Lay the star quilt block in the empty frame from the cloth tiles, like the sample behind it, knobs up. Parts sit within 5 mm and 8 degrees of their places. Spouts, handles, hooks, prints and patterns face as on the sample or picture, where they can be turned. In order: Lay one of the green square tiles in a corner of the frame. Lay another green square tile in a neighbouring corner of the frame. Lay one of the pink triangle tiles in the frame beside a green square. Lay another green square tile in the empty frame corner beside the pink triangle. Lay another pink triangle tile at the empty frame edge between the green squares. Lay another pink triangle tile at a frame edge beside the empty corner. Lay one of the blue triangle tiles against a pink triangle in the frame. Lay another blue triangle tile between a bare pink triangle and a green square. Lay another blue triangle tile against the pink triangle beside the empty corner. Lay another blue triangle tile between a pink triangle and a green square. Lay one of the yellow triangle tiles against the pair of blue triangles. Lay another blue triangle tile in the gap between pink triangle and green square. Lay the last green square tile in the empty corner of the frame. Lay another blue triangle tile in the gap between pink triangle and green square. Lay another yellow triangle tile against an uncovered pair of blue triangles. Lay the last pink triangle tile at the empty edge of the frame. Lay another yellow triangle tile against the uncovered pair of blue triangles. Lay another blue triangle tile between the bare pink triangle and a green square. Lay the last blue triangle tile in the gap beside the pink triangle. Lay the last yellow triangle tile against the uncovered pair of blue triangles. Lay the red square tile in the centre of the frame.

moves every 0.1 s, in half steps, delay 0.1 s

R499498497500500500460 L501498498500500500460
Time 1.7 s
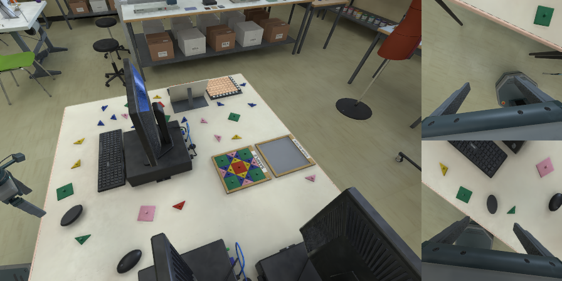C550 R329681322500600500577500436128e350624240 L217693362500600500577500436128e135638382

R494496487500500500460 L520498497500502500460
R485494471500500500460 L555498497500506500460
R478494455500500500460 L589498495500510500460
R477496448500500500460 L615498494500512500460
R480498456500500500472 L627498492502512501472
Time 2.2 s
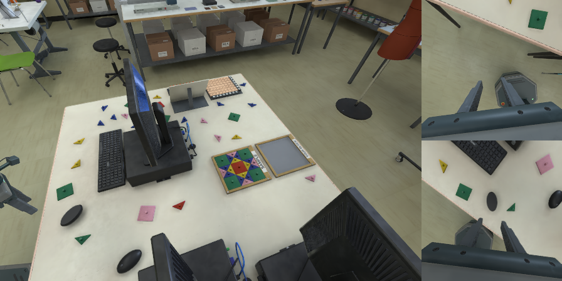C550 R326681316500600500577500436043e351624235 L229693362500600499574500433043e148638384

L631498492503512499500
L631504494501512498500
L630510496501512498500e626502490
L630520496501512498500e626506483
L628528495501512498500e619510479
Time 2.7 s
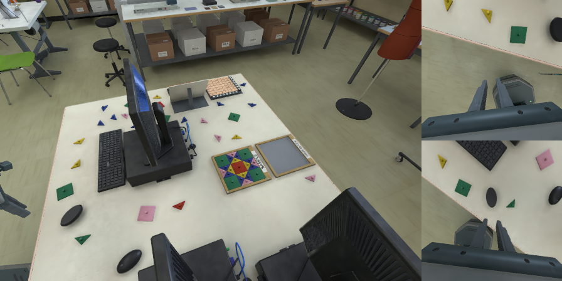C550 R324681313500600500577500436025e352624233 L257695362499600499568500427026e176638383

L626536494501512498500
L622544495501510498500
L617552495503510499500
R497498497 L615560496503512497500
L613564496501512496500
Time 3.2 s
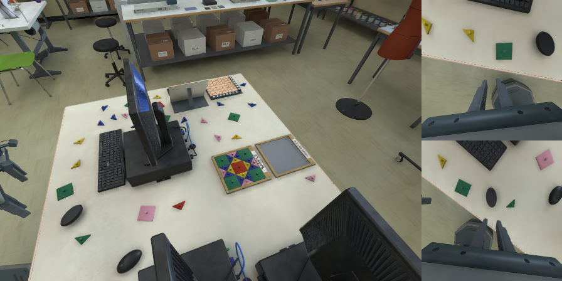C550 R324681313500600500577500436025e352624233 L283705361499600499562500421026e200642377

L610570497501512496500
R498498499 L601568498501512498500
L590564500503512499500
L565548499
L536526501501506496500
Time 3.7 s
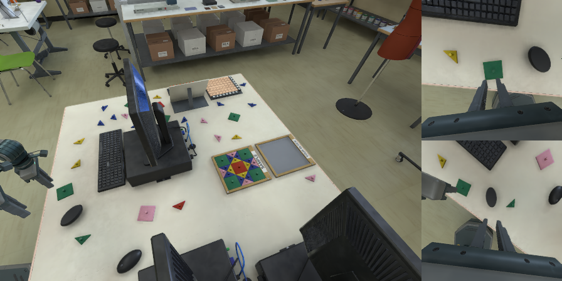C550 R325681313500600500577500436025e352624233 L304718360499600500555500416026e219650366

hold
L499500502
hold
hold
hold
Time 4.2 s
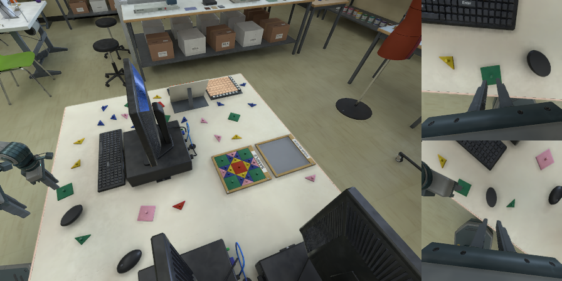C550 R325681313500600500577500436025e352624233 L305720360500600500554500416026e220651365

hold
R496498499 L496496499
R494496498
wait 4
L497510501e503500497
L497520501
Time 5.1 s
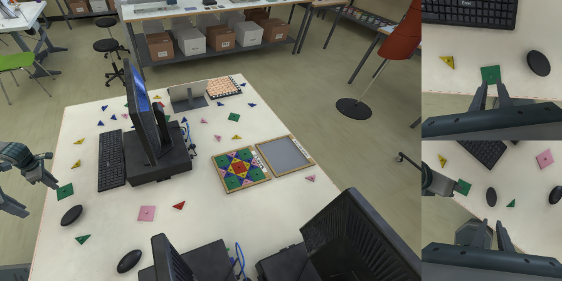C550 R324681313500600500577500436025e352624233 L305720360500600500554500416026e220651366

L497520501
hold
hold
hold
hold
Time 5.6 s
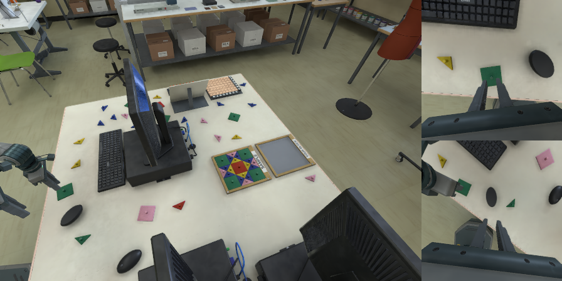C550 R324681312500600500577500436025e352624233 L305723360500600500554500416026e220652365

L498498499
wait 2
L498532499502500501500
L498562499
L498574499
L497558501
L497536501
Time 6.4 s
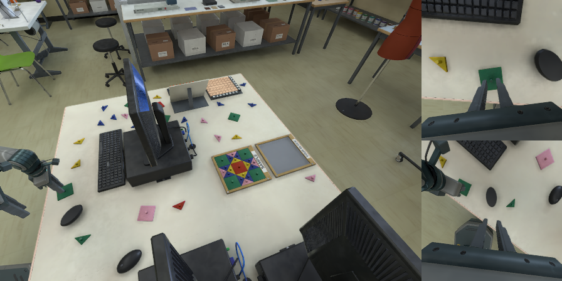C550 R324681313500600500577500436025e352624233 L306733360500600500554501416026e221658364

L496522499
L496510499
L498504499
hold
L498498499500500500481
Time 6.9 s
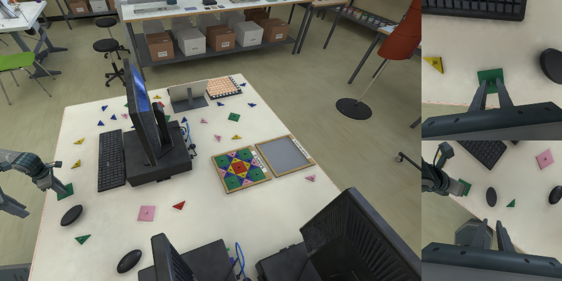C550 R324681313500600500577500436025e352624233 L306736360500600501554501416026e221659364

hold
hold
hold
hold
hold
L498474499
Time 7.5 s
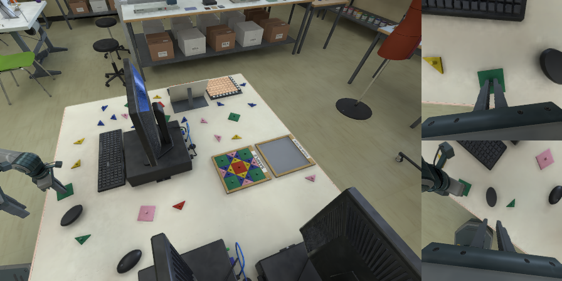C550 R324681313500600500577500436025e352624233 L306736360500600501554501416011e221659364

L498446499
L496416499
L494398498e497442507
L491388495
L491384490
